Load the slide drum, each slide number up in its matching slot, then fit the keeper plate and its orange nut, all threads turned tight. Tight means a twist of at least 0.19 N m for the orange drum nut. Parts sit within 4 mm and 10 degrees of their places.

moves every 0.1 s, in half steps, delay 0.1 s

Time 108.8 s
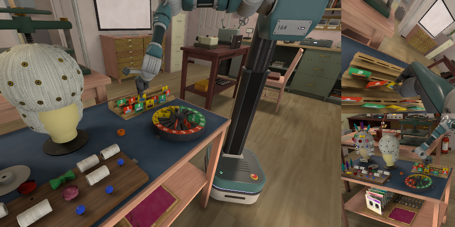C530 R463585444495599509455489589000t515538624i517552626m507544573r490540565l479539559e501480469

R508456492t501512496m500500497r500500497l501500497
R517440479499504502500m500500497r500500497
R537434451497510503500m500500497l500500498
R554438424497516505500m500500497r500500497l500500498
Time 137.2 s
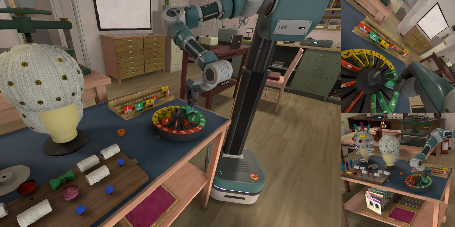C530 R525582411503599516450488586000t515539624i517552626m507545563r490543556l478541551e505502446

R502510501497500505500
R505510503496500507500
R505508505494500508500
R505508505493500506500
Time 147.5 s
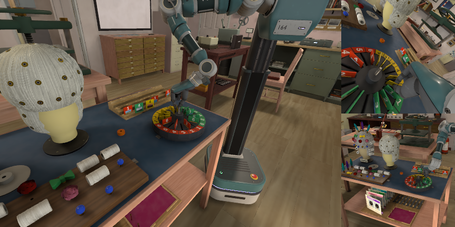C530 R510588419489599500401489504000t515539624i517552625m506545563r490543556l478541551e501489465

hold
Rt502508497i501492497
R502498501t500503499i500497499
Rt500499500i500501500
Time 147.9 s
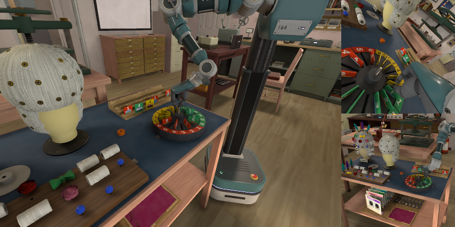C530 R510588419489599500401489504000t515539624i517552625m506545563r490543556l478541551e501489465

R502496501t500499500i500501500
R502488501t500498500i500502500
R501480504498502501500t500498500i500502500
R496472518498506501500t500494500i499508500m500500502r500499501l500499501
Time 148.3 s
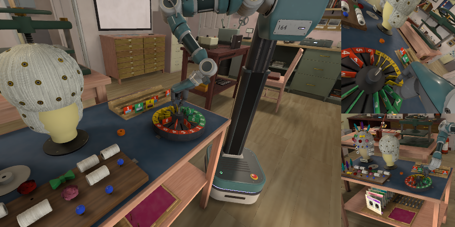C530 R510586420489599500401489505000t515537624i517554626m506545563r490543556l478541551e501488466

R493468537500512500500r500497503l500499504
R486474572500524500500t500497500m500499507r500498506l500499503
R479484601500534500500m500499504r500499504l501499506
R475492618500538500500m500499507r500500503
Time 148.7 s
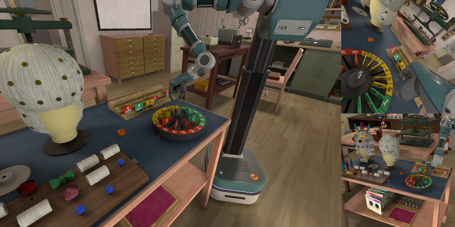C530 R506581433489599501403489521006t515532624i516562626m506544568r490540561l478540555e501477470

R476496622500540500500m500500505r500500502l501499504
R476498622502542499500m500500505r500500502l500500502e508448523
R475502618502540499500r500500502e509458520
R478506603500534500500r500500502l500500501
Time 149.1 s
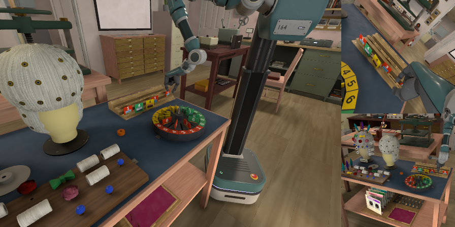C530 R501581459490599504413489548005t515532624i516562626m506544573r490540563l478539559e503466475

R483508583500528500500r500500502
R490508554502520499500r500500502
R494510533502512501500
R500506515
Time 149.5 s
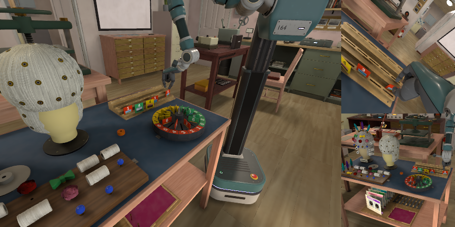C530 R498584473490599506422489562005t515532624i516562626m506544574r490540566l479539560e503463475

R501502504
hold
hold
hold
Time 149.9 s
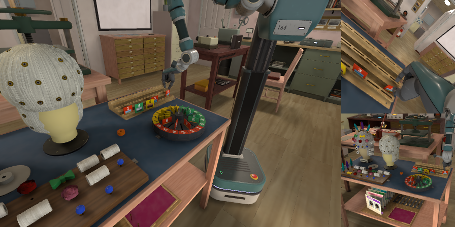C530 R498584473490599506422488561005t515532624i516562626m506544574r490540566l479539560e503464475

hold
hold
R502500499
R504506499
R504514499
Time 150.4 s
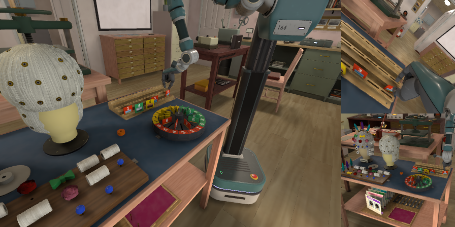C530 R498584473490599506422488561005t515532624i516562626m506544574r490540566l479539560e503464475

R502524501
R502528501
R502522499
R502512499t500502500i500497500
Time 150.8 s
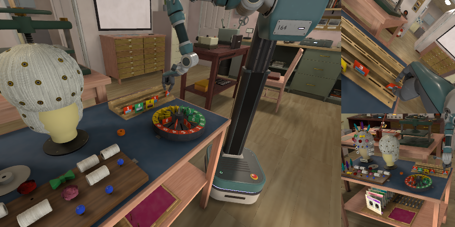C530 R498589473490599506422488561005t515532624i516562626m506544574r490540566l479539560e502469473

R502506501t500504500i500494500
hold
R502502499t501504501i501494500
R502500499t500503500i501494499
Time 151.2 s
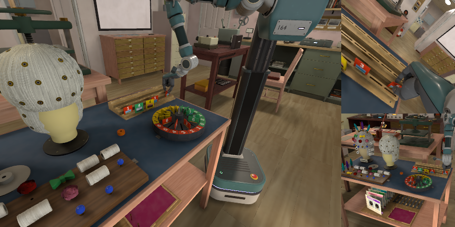C530 R498590473490599506422488561000t515536624i516557626m506544574r490540566l479539560e502471473

Rt500504500i501495499
Rt500505500
R502498499t500503499
R502490499t501507497i501493497m500500499r500500499l500500498
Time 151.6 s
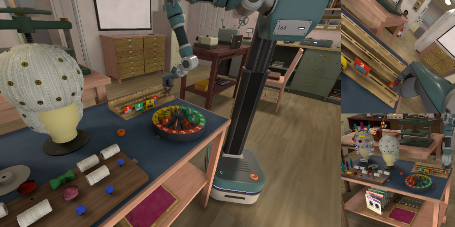C530 R498590473490599506422488561000t515538625i517553626m506544574r490540566l479539560e502471473

R501478498t501510496i502488496m500500497r500500497l501500497
R502464491t501511496
R504454476m500500497r500500497l501501497
R504450445498500501500m500500497r500500497
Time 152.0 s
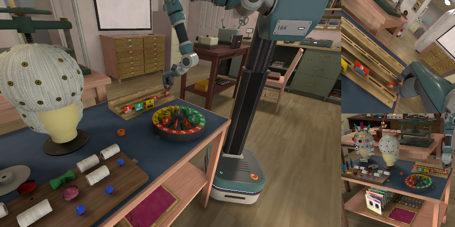C530 R498585472490599506422488561000t515539624i517552625m506544571r490540563l479539557e503464475

R507448416496502501500m500500497l500500498
R507450395496502501500m500500497r500500497l500500498
R507456386497502503500
R507460384495502503500t502511496m500500497r500501497l500501498
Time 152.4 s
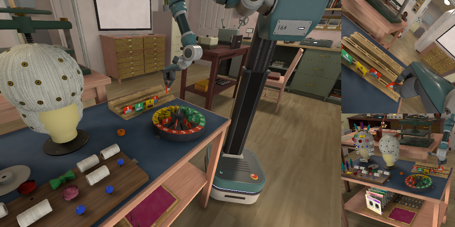C530 R499574453489599504423489563000t515539624i517552625m506544568r490540560l479540554e503463475

R506464383
R508468382495502503500
R510472380495502503500m500501498r499501498l500501498
R508478380495502503500
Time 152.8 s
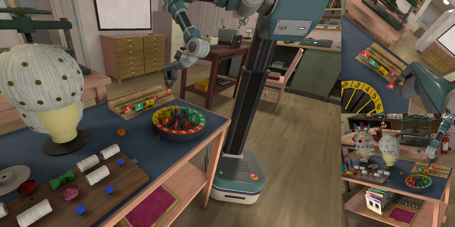C530 R500567428487599501424489564000t515539624i517552625m506544565r490541558l479541553e501475470

R508482380
R510490380495502503500m500501499r500502499e504582429
R511502383495502503500
R508520399495500503500
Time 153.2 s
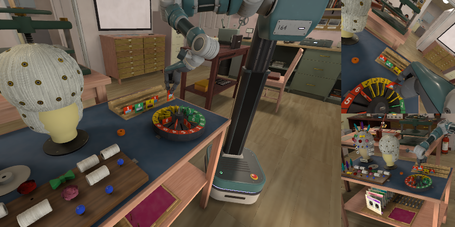C530 R502564402486599499425490566000t515539624i517552625m506545563r490542556l478542551e502493455

R506538422497500503500
R505554455
R504562484
R502552499
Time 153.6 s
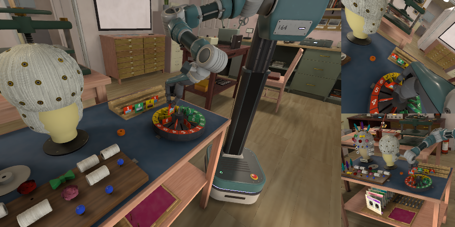C530 R503573387485599498426490566000t515539624i517552625m506546563r490543556l478542551e506504445

R501532502
R501516504498500501500
R503504503
hold
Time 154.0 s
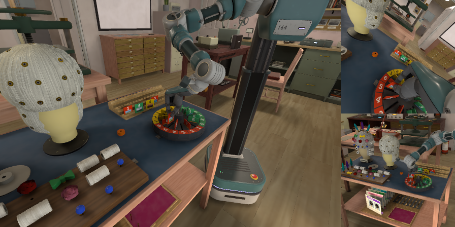C530 R503579387485599497426491566000t515539624i517552625m506546563r490543556l478542551e507506445

hold
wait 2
R502498501500502500500
R502502501502504499500
R502506499503506497500
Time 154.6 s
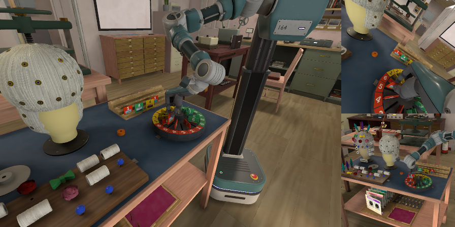C530 R503580387485599497426490567000t515539624i517552625m506546563r490543556l478542551e507506444

R502510499501506498500
R502510501
R503508503500500500500
R503508505502500499500
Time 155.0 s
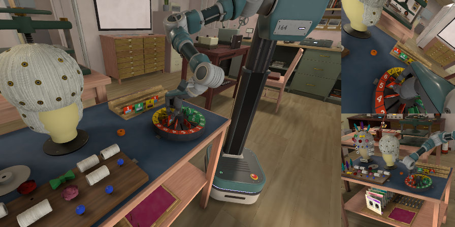C530 R503582387486599499428491569000t515539624i517552625m506546563r490543556l478542551e507507443

R502508501503500497500
R499510498507500496500
R499510496507500496500
R499510496507500496500t503510497
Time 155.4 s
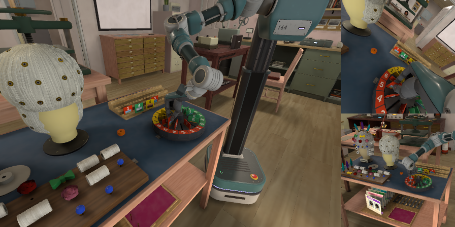C530 R503584387489599503428490568000t515539624i517552625m506546563r490543556l478542551e508509441

R499508498507500496500
R499508498507500494500
R499510498505500497500
R500508500
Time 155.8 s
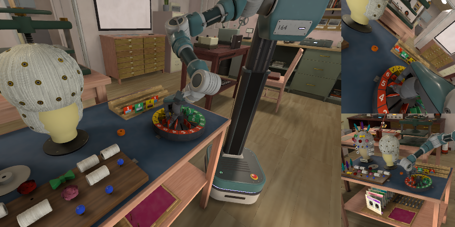C530 R502586386492599508427489568000t516539624i517551625m506546563r490543556l478542551e510511439

R502508501502500499500
R502508501
R502508501
hold
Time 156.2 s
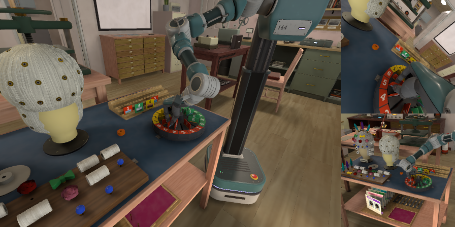C530 R502588386493599509427488568000t516539624i517551625m506546563r490543556l478542551e510512439

R502500501
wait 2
Rt502508497i501493497
Rt500502499i500498499
R502496501t500499500i500501500
R502494501t500499500i500501500
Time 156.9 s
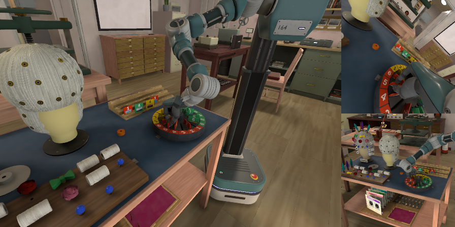C530 R502589386493599509427488568000t515538624i517552625m506546563r490543556l478542551e510512439

R501488502t500498500i500502500
R501480502t501498500i500502500
R498466509t500494500i499508500m500500502r500499502l500499501
R494458524t500495500m500498504r500498504l500499504
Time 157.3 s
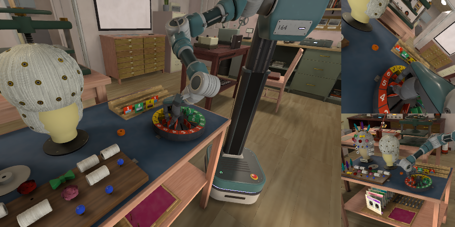C530 R502586386493599509427489568000t516536624i517554625m506546563r490543556l478542551e509510440

R482460558498504501500t500497500m500498508r500497505l500499503
R472468590498506501500i499503500m500499504r500499506l501499505
R464480613500508500500m500500502l500500503
R461490620500508500500m500500502r500500504l500500503
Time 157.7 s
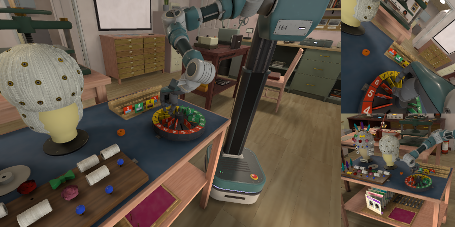C530 R497578400492599508429489570006t515532624i516561625m506544569r490541562l478540555e503498454

R460500622500508500500t499500500m500500502l500500502
R462504622500508500500m500500502r500500502
R462510622500508500500m500500502r500500502
R462512615499508502500m500500502l500500501
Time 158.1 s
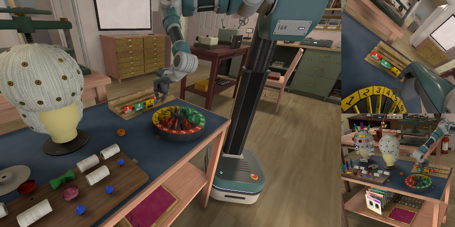C530 R488579426493599508434489574006t515532624i516562625m507544571r490541565l478540558e501480468

R467514602501508502500m500500502
R474514583500506500500m500500502
R484514556500504500500l501499501
R490512534
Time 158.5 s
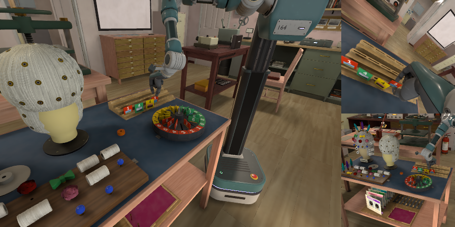C530 R481582446492599508437489577006t515532624i516562625m507543574r490540566l478540559e502471472

hold
R499500504
hold
hold
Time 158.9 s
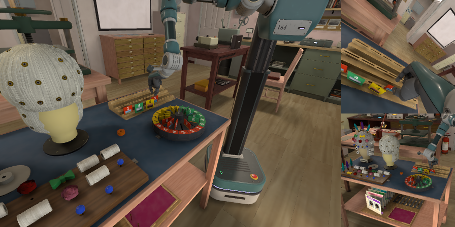C530 R480583449492599508438489578006t515532624i516562625m507543574r490540566l479539560e502471472

R502500499
hold
hold
hold
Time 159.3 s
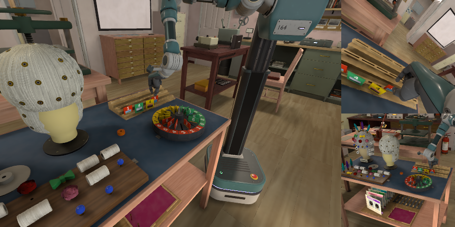C530 R480584449492599508438489577006t515532624i516562625m507543574r490540566l479539560e502471472

R502506501
R504516501
R504524501
R502526501
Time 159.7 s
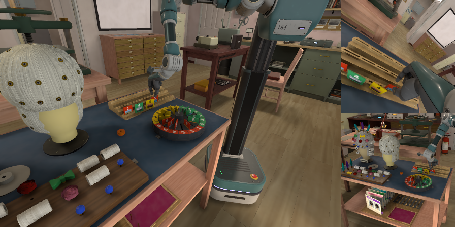C530 R480587449492599508438489577006t515532624i516562625m507543574r490540566l479539560e501474471

R501520502
R502514501t500503500i500497500
R502506501t500505500i500495500
R502502501
